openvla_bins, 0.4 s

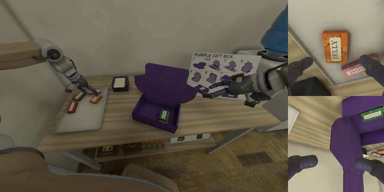R 282 -24 437, -45 11 89, -77 45 -45, 50, tips 0 -34 132, 0 33 132. L -352 -16 638, 13 57 81, -94 -18 28, 72, tips 0 45 146, 0 -44 147. Base. Head 19 45. Camera 519, 0 -70 -71

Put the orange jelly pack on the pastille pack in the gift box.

128 128 128 128 128 128 101 128 128 128 128 128 128 134 141 153 129 130 130 110 128 125 128 128 132 128 128 128 128 128 128
